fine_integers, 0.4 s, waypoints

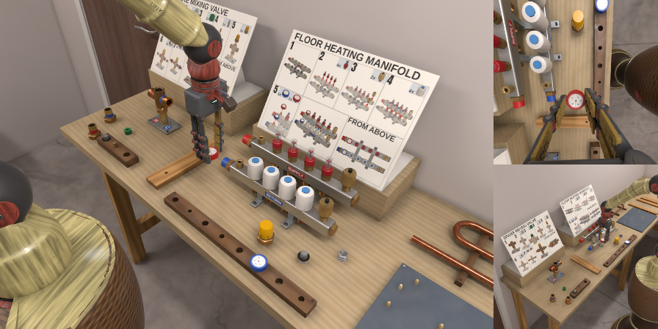R 453 -187 175, -1 0 -100, -93 36 1, 39. Base. Camera -201 -558 760, 70 29 -65, 38 -92 0
45309,-18673,17517,17806,-25816,-59,3866,0,0,0

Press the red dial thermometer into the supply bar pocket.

60260,-23611,18918,17835,-25867,0,2975,-6,6,0
